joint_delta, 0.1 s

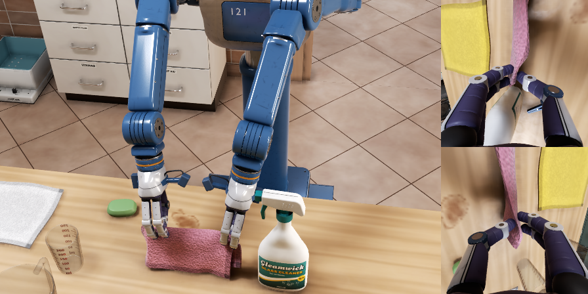R joints 120 -9 67 19 -32 -7, 733 -118 96, 34 15 -93, 94 -1 34, 4, tips 0 -6 143, 12 12 147, -12 18 146. L joints 117 -17 59 19 -37 2, 735 37 95, 32 -17 -93, -95 0 -32, 5, tips 0 11 145, 12 -9 147, -12 -14 146. Torso joints 778. Camera 1586 227 1113, -73 -17 -66, -19 98 -5

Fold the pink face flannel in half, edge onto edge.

R518489594580602417496t500510495i500489495m500493498 L531488615616610386495t500492497i500508497m500504499
